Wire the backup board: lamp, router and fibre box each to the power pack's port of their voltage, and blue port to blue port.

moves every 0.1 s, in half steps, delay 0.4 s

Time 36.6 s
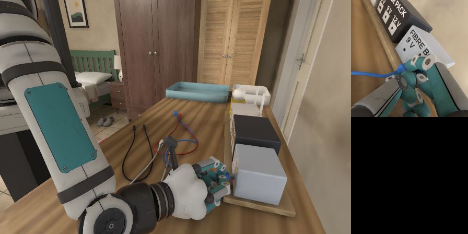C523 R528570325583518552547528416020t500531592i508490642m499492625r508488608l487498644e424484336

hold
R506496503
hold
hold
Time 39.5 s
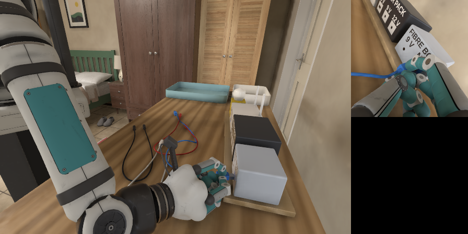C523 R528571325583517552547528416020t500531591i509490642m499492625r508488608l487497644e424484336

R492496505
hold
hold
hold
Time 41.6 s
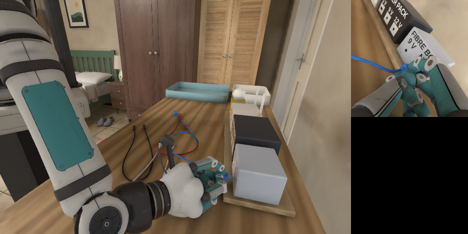C523 R526570326584517552547528416020t500531590i510496642m499492625r508488608l487498644e423482337

R480488502466486498500
R478490500464486498500
R478490502463486496500
R478492502463486496500
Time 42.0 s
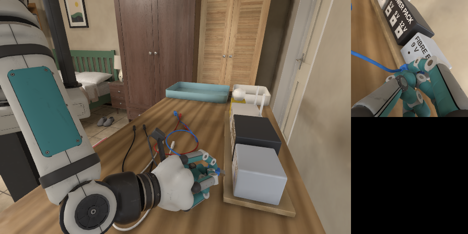C523 R521567327582522553550518415020t500531591i510496642m499492625r508487608l487498644e420477338

R480494502464486498500
R480494500464486498500
R480494500463486496500
R480496502463486496500
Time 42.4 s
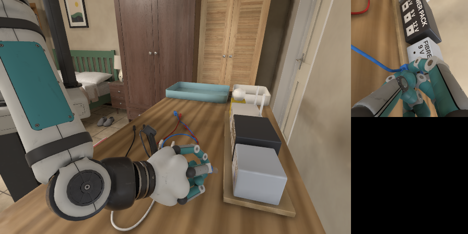C523 R517566327577534553558495419020t500531590i510496642m499492625r508488608l487498644e417471340

R482496502466486498500
R482498500466486498500
R482500500464486498500
R482502502463486496500
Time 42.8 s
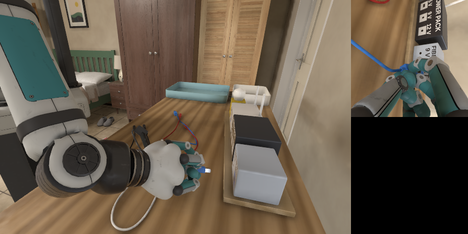C523 R513566327573546550566472430020t500531591i510496642m499492625r508487608l487498644e414465343

R484502502463488496500
R484504500464488498500
R484502500464486498500
R486504499463486496500
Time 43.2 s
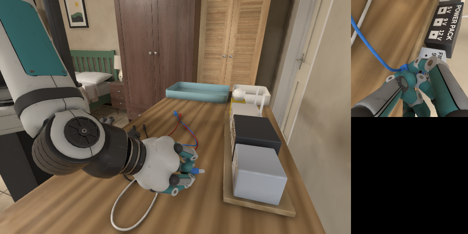C523 R510566327569557544571454447020t500531590i510496642m499492625r508488608l487498644e411459346

R488506501463486496500
R488506501464488498500
R490508499464488498500
R490508499465486496500
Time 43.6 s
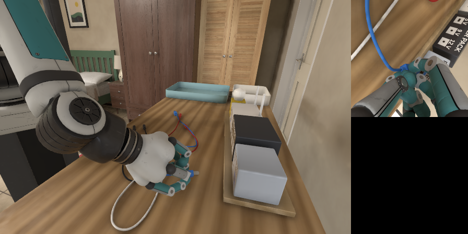C523 R507568326567566534574441469020t500531591i510496642m499492625r508487608l487498644e409455350

R492508501468488497500
R492508501472490497500
R494510501478492498500
R496512498486496499500
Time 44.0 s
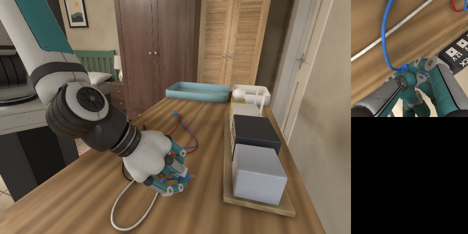C523 R505570326566572521575434493020t500531591i510496642m499492625r508487608l487498644e407451355

R500518498494498499500
R502520498
R502514498
hold
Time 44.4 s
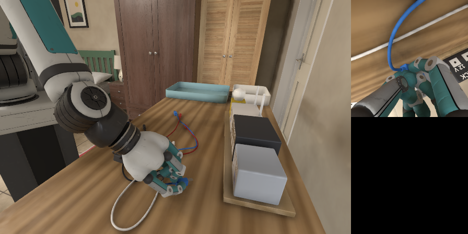C523 R504573326566574512573433511020t500532591i510496642m499492625r508487608l487498644e407450357

hold
hold
Ri501499498m490493485l499498498
Ri508497500l492497500
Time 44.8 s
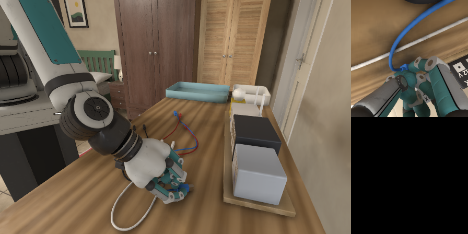C523 R505576325566574512573433513020t500531591i510496642m499492625r508487608l487498644e409452356

Ri508498500l492497500
Ri509498500l491497500
Ri506499502l498499501
Ri501500503l502500502
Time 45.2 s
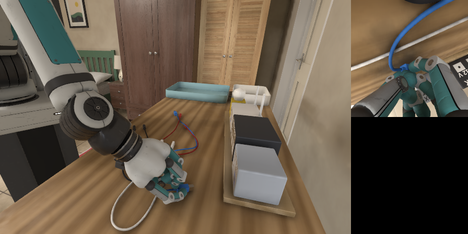C523 R505576325566574512573433513020t500531590i511495642m499492625r508487608l485497644e409452356

Ri496501502l505501502
Ri496501502m490493485l504500501
Ri498501502
hold
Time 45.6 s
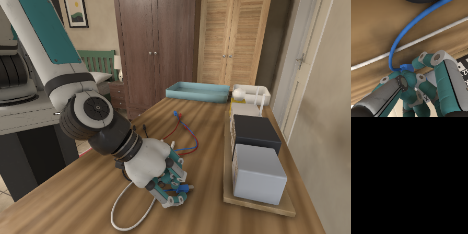C523 R505576325566574512573433512021t500532591i520493642m499492625r508487608l478494644e409452356

Rl501500501
hold
hold
hold
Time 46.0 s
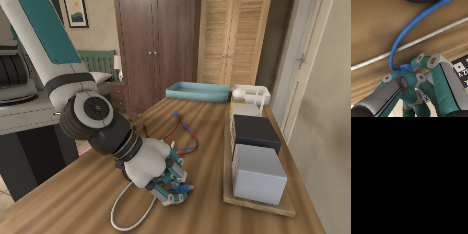C523 R505576325566574512573433512020t500531590i518494646m499492625r508487608l482494646e409452356

hold
hold
Ri492503499l508503499
Ri483505490l517505490
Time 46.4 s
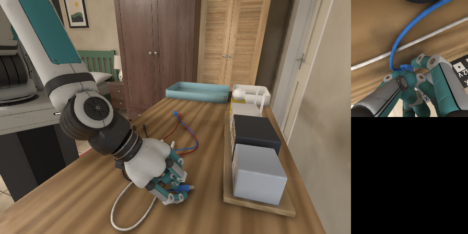C523 R505576325566574512573433512021t500532591i518494646m498491625r508487608l482494647e409452356

Ri483505490l517505490
Ri483505489l517504489
R498498500i483503489l518502489
Ri483502489l518500489
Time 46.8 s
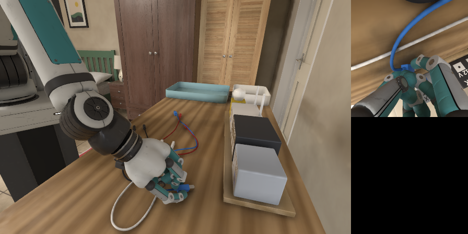C523 R505576325566574512573433512020t500531590i514496646m498491625r508487608l486496647e409452356

Ri483501489
hold
hold
R494480503504502500500
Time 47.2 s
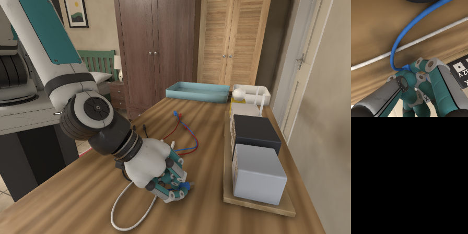C523 R505576325566574512573433512021t500532591i512498644m498491625r508487608l488499645e409452356

R492464503510504501500
R494462503520506502500
R498470502530508503500
R502474500536510502500
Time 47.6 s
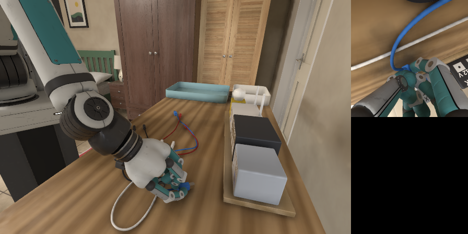C523 R505576325566574512573433512021t500531590i512498644m498491625r508487608l488499645e409452356

R504476502538512502500
R504480504538512502500
R506482503536512502500
R508484501536512502500
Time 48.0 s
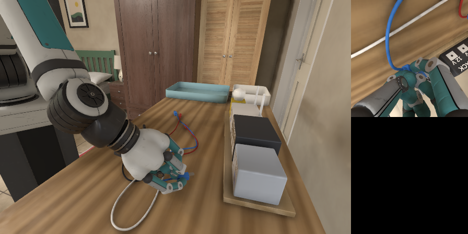C523 R504569326566572521574433497021t500532590i512498644m498491625r508487608l488499645e406450356

R510486501536510502500
R512490503538510502500
R512490503538512502500
R514492503536512502500
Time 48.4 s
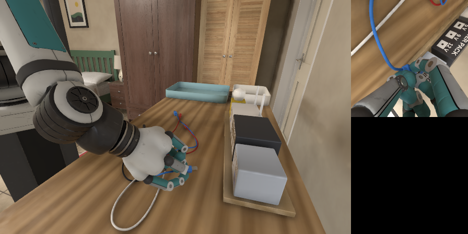C523 R506565326567567532574438475021t500532591i512498644m498491625r508487608l488499645e407452352

R514494503536510502500
R514498503536510502500
R514500501536512502500
R516500500536512502500
